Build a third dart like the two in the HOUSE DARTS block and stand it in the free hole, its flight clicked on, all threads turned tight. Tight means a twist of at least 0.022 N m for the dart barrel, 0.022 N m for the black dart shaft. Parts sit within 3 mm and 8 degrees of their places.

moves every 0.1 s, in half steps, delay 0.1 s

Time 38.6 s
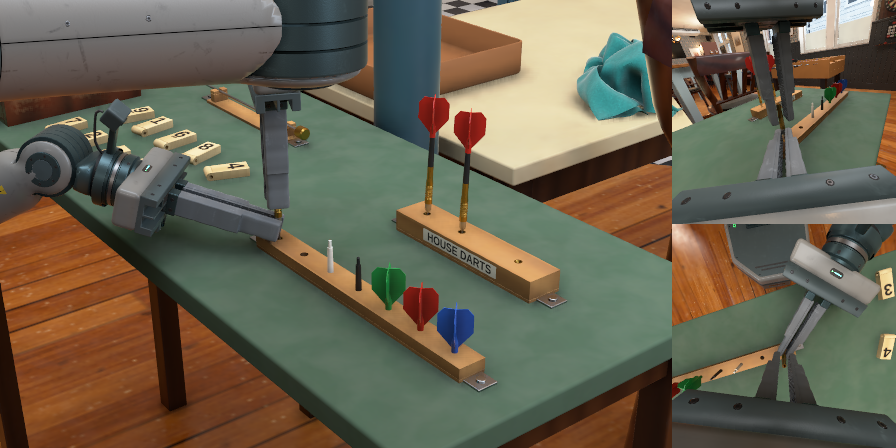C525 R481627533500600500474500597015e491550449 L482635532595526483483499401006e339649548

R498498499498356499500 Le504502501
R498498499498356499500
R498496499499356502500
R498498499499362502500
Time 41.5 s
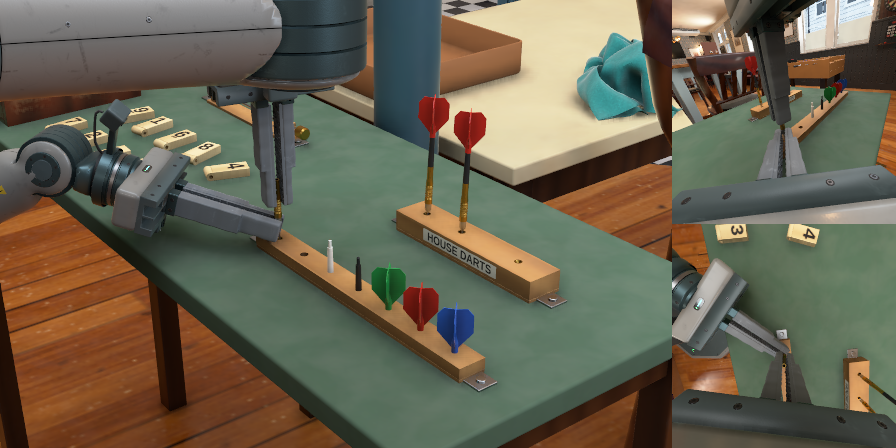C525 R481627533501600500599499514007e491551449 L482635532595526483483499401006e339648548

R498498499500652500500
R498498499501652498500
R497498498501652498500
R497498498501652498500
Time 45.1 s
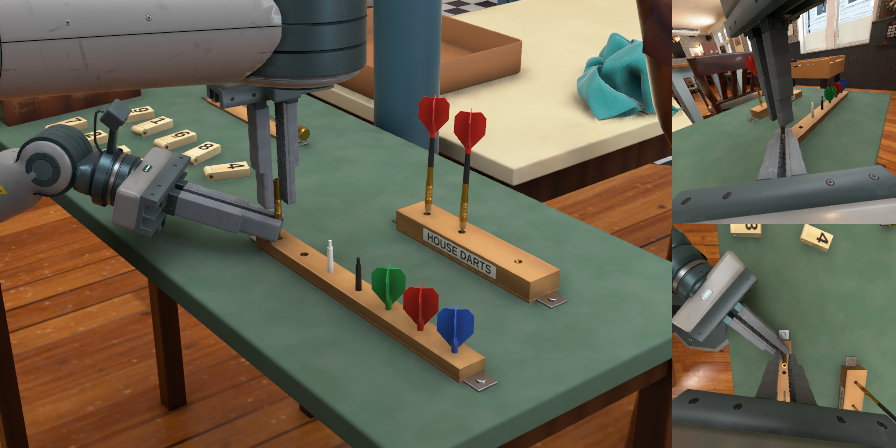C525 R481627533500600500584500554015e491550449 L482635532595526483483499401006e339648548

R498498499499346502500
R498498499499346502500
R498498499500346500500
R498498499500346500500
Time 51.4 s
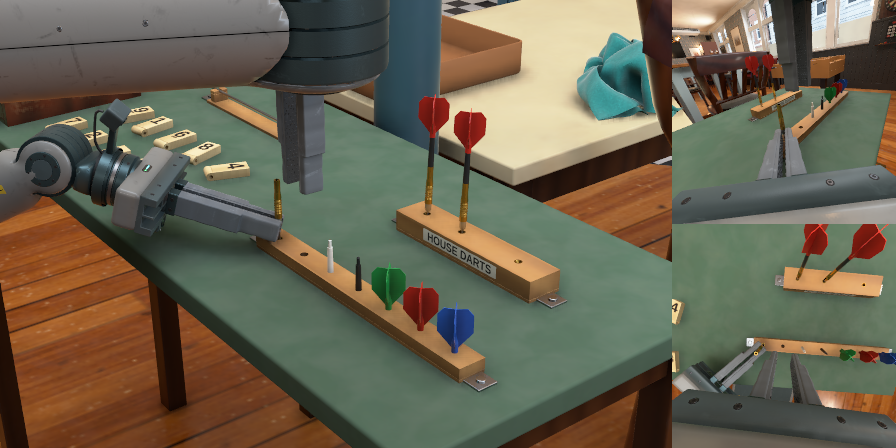C525 R490617521500600500556500417024e494546436 L482635532595526483483499401006e339648548

R532506452500452500500
R532504452498452499500
R532506452498450499500
R532506452497450500500
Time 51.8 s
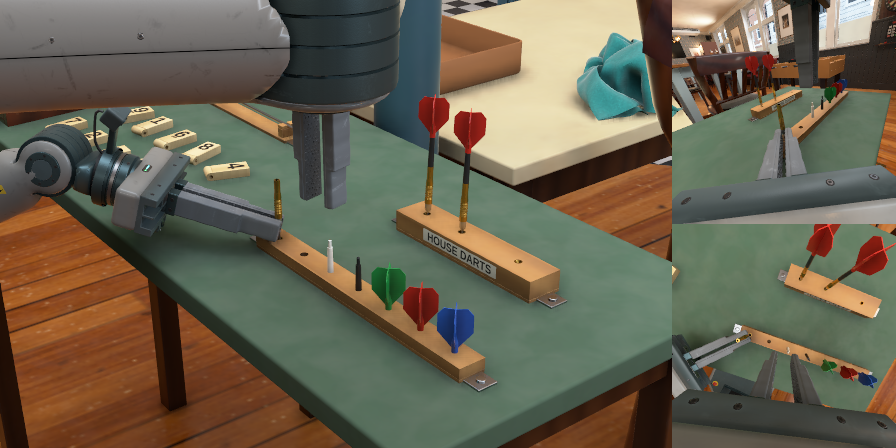C525 R496618512501600500578500437024e496547426 L482635532595526483483499401006e339648548

R531512453499450502500
R530518455499454502500
R525536461500464500500
R519552469e501522476
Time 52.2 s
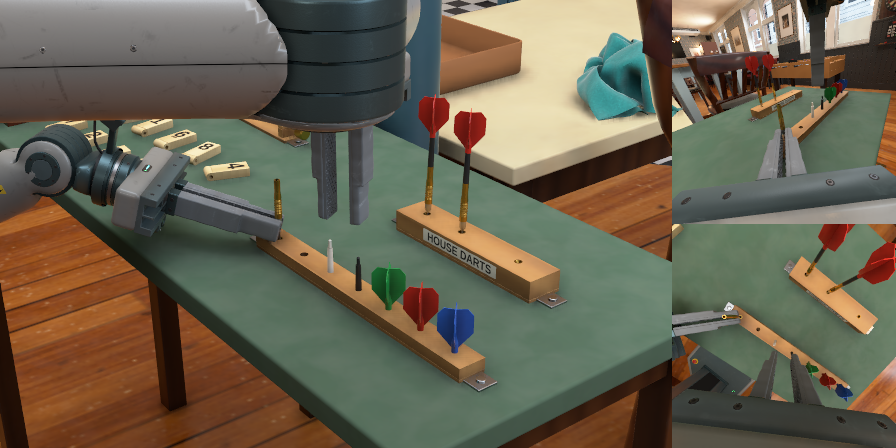C525 R501620506500600500590500457024e496548421 L482635532595526483483499401006e339648548

R512564481 Le506504499
R507566491
R502560497
R498554499
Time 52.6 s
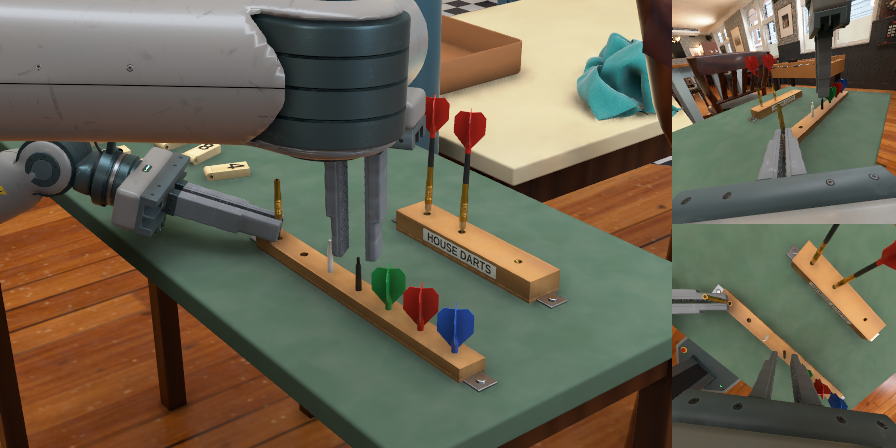C525 R503629502500600500594500466024e496551418 L482635532595526483483499401006e339649548

R497538500
hold
hold
hold
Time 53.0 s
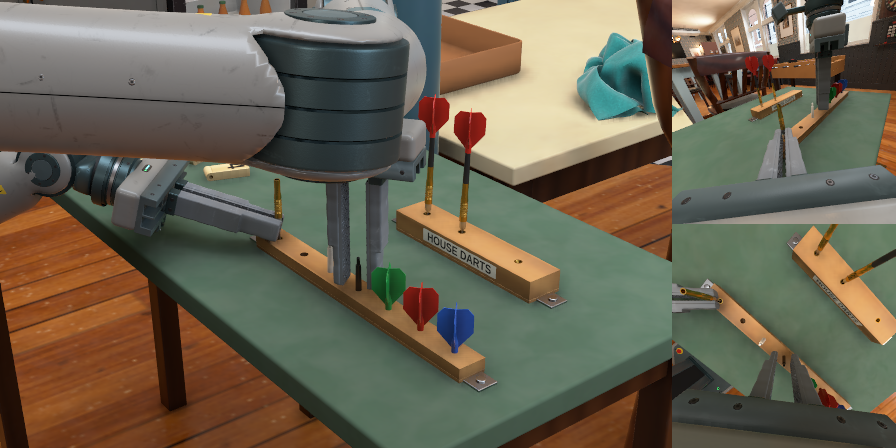C525 R503636502500600500594500466024e496555419 L482635532595526483483499401006e339649548

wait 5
R499498502
hold
hold
hold
R498498499500498500476
hold
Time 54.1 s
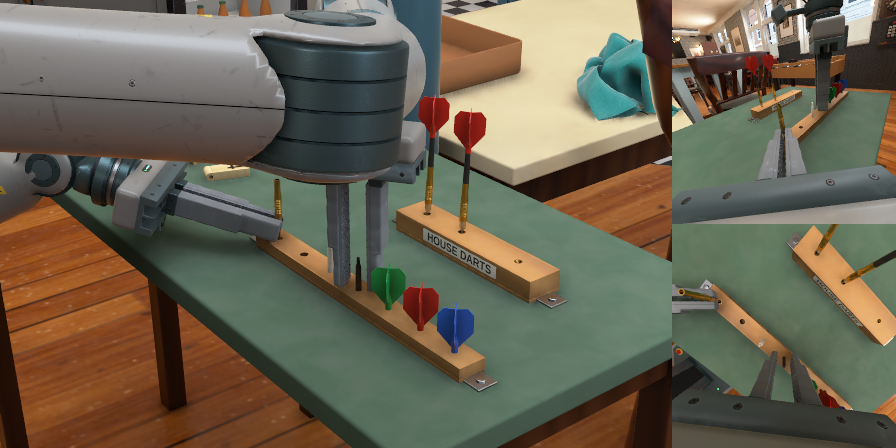C525 R504636502500600500594500466024e496555419 L482635532595526483483499401006e339649548

hold
hold
R497494500
R497480500500498500500
R497460500500492500500
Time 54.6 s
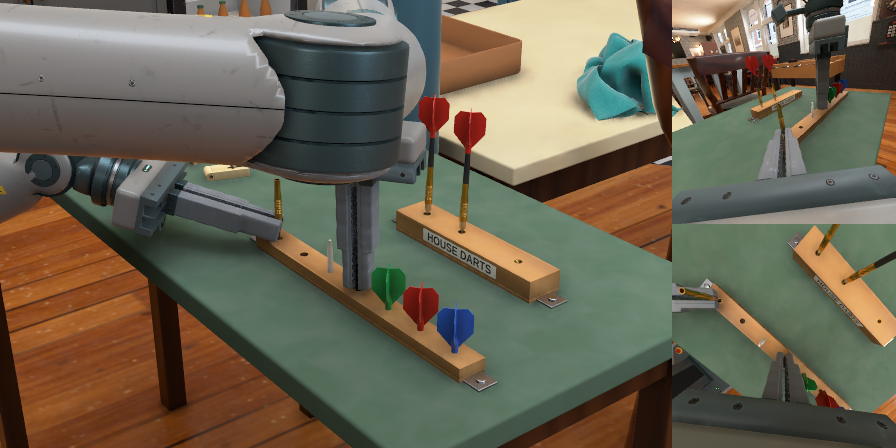C525 R504636502500600500594500467005e496555419 L482635532595526483483499401006e339649548

R497436500500480500500
R497416500500466500500
R492404507500458500500
R485402516499454502500
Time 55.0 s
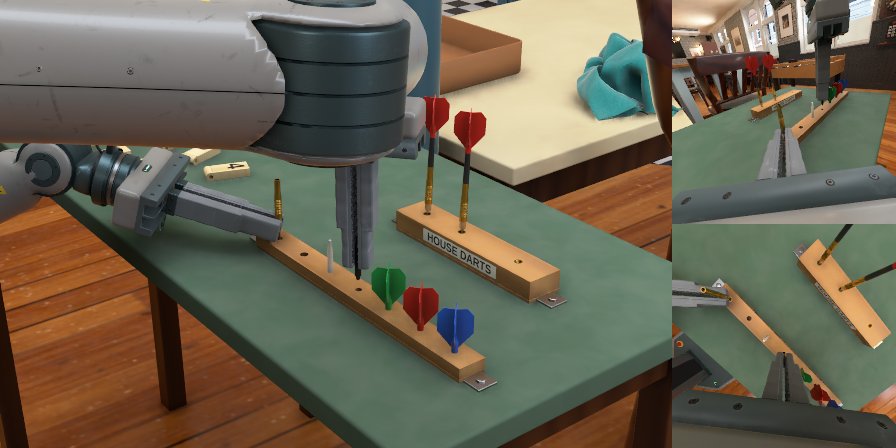C525 R504628502500600500597500475005e496551418 L482635532595526483483499401006e339649548

R470418535499452502500
R457440555499452502500
R446466569500452500500
R439484579500452500500
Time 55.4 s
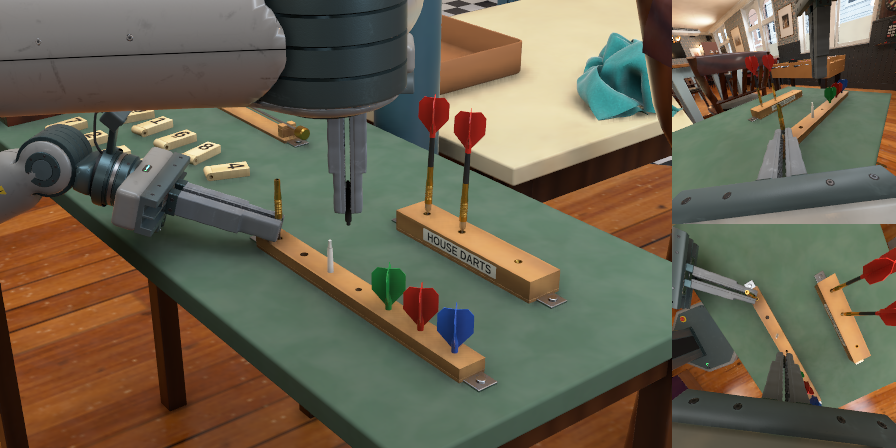C525 R499614508500600500600500503005e496543425 L482635532595526484483499401006e339649548

R436494582500452500500
R438498583500452500500
R438500583501452498500
R439502579501454498500
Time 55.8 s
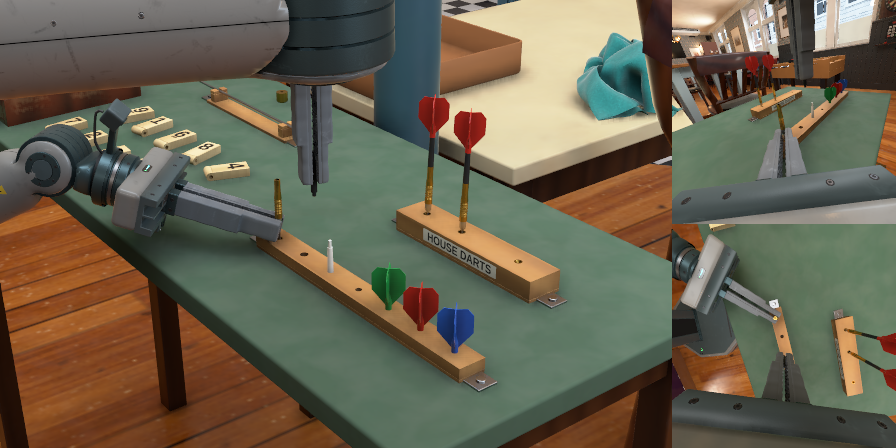C525 R491613519500600499597500526005e495543435 L482635532595526483483499401006e339649548

R447500568501460498500
R459500552502470501500
R473500532502480501500
hold
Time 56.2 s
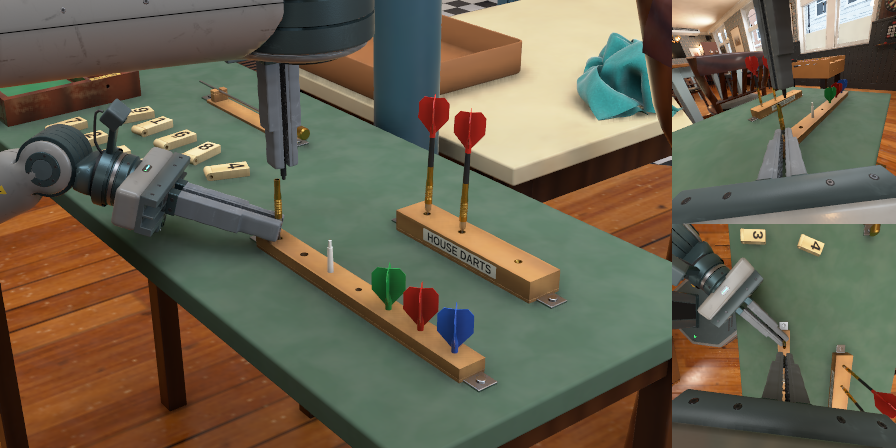C525 R482614532500600500588500548005e491544448 L482635532595526483483499401006e339649548

R494498505
hold
hold
R498498499
hold
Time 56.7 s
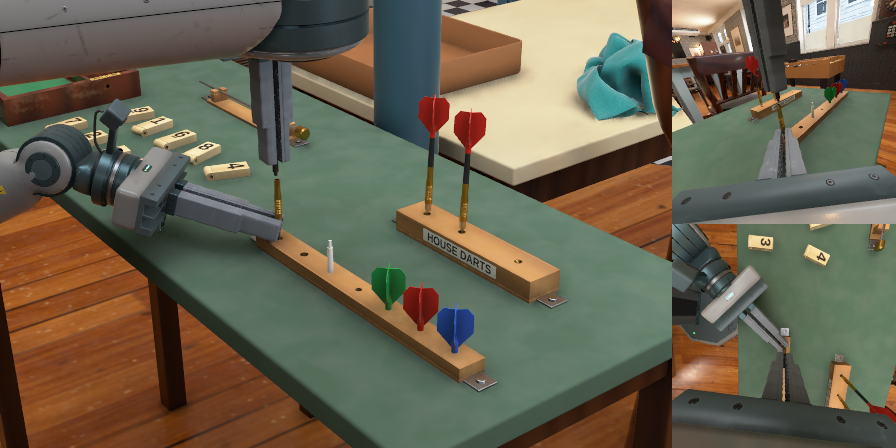C525 R481614533500600500586500551005e491544448 L482635532595526483483499401006e339649548

R500502500
R500506500
R500508500
R500508500
R498506499
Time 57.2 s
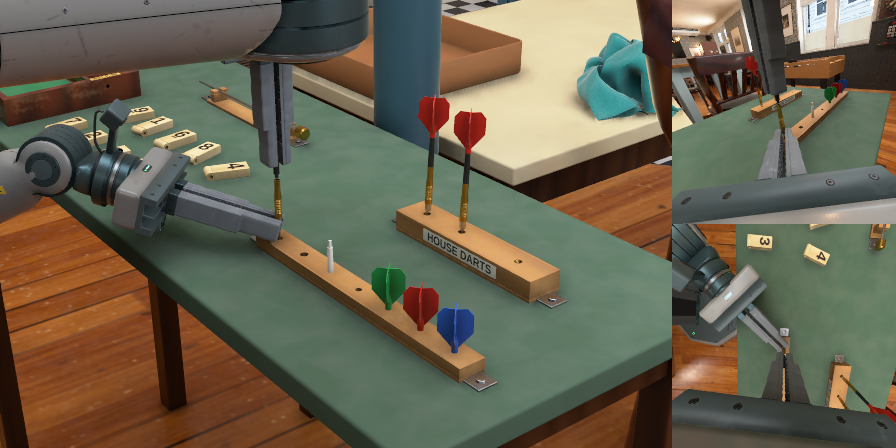C525 R482615533500600500586500551005e491545449 L482635532595526483483499401006e339649548

R498506499500508500500
R498504499498546499500
R500502500500588500500
R498502499501624498500
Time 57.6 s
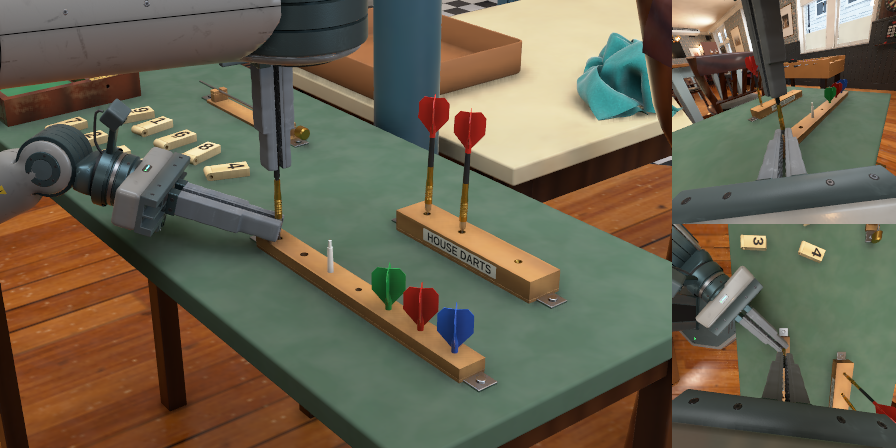C525 R482616533500600500594500534005e491545449 L482635532595526483483499401006e339649548

R500500497501640498500e501500498
R500500497501648498500
R500500497501650498500
R500500497501650498500
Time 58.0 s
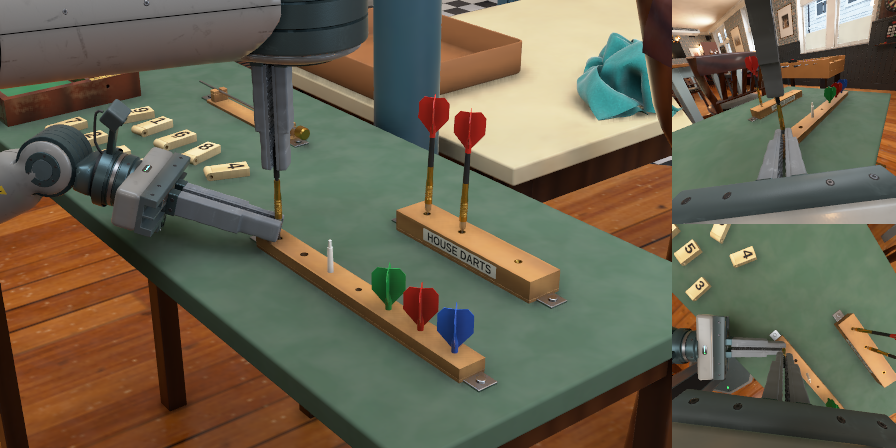C525 R482616533500600500591500459005e491545449 L482635532595526483483499401006e339649548

R498500499501650498500
R498500499500650500500
R498500499500650500500
R497500498501650498500e500500503
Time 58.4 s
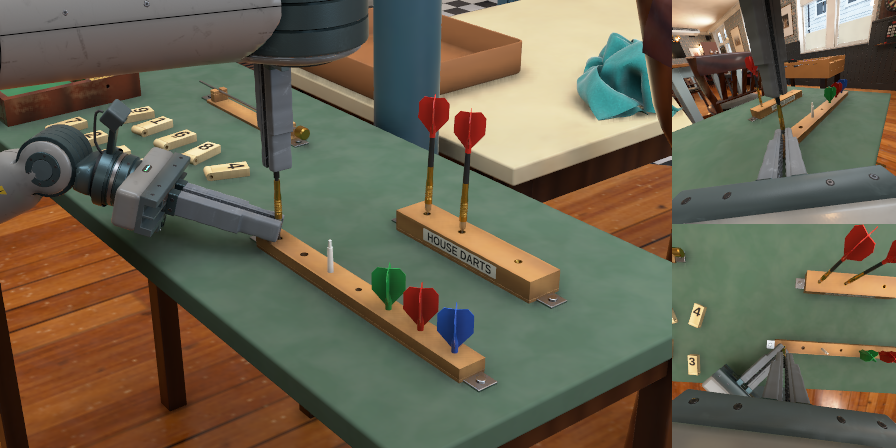C525 R482616533500600500533500406005e491545449 L482635532595526483483499401006e339649548

R497500498501648498500
R497500498501648498500
R497500498503650500500
R497500498502650501500
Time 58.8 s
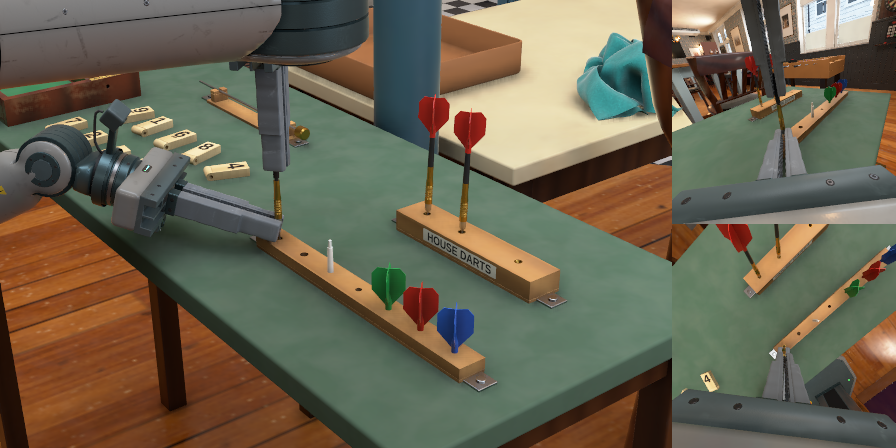C525 R482616533501600500464500407005e491545449 L482635532595526483483499401006e339649548

R497500500500642500500e500500503
R497500500500604500500
R497500500500562500500
hold
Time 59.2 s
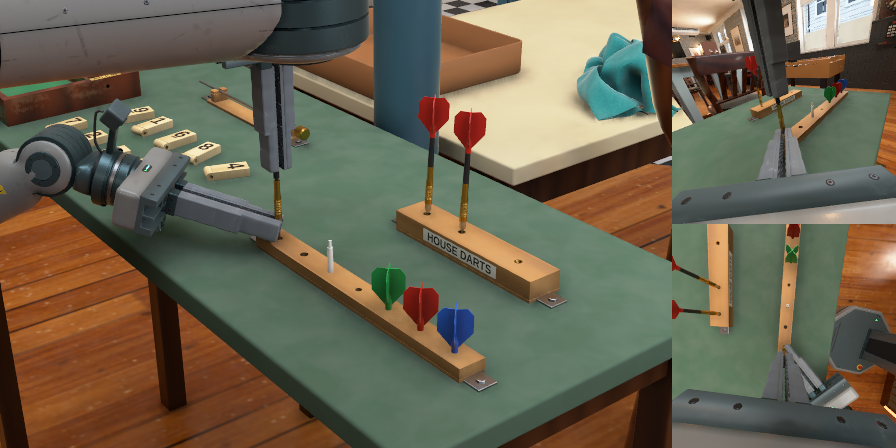C525 R482616532500600499412500452005e491545449 L482635532595526483483499401006e339649548

hold
hold
hold
R497500500500456500510
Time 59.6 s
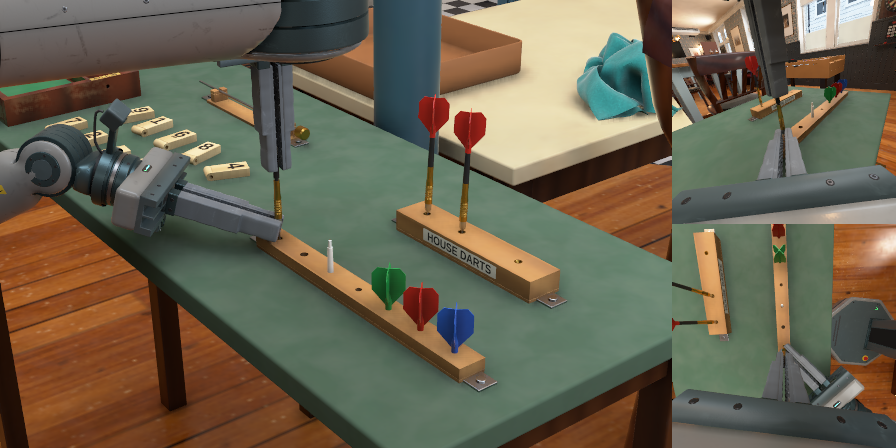C525 R482616532500600500409500459005e491545449 L482635532595526483483499401006e339649548

R497500500500412500500
R498500499500376500500
R498498499502362501500
R498498499502358501500
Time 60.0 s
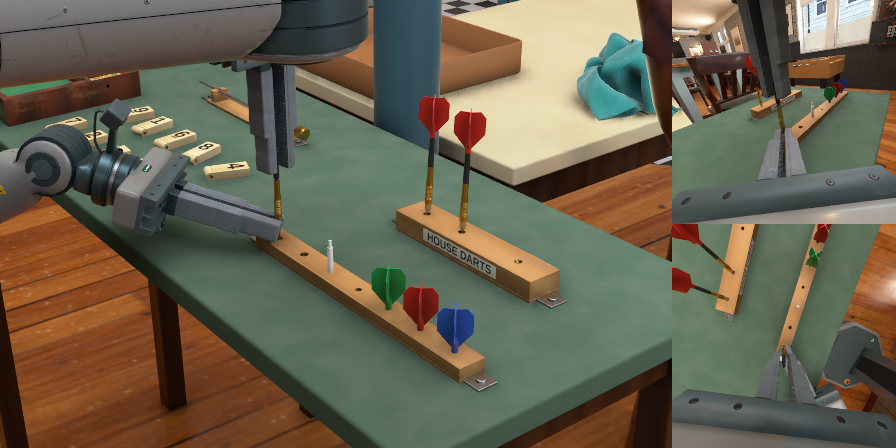C525 R482616533500600500436500424015e491545449 L482635532595526483483499401006e339649548

R498498499499356502500
R498498499500356500500
R498498499500354500500
R498498499500356500500
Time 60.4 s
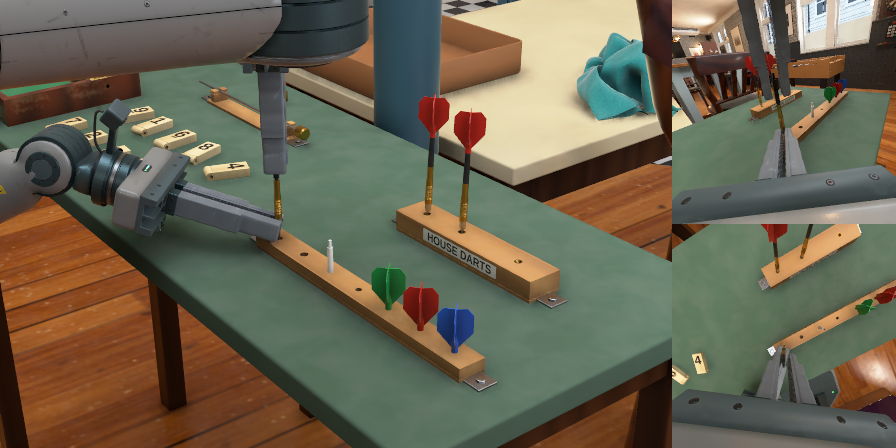C525 R482616533500600500508500400015e491545449 L482635532595526483483499401006e339649548

R498498499500356500500
R498498499500356500500
R498498499499356502500
R500498500499356502500
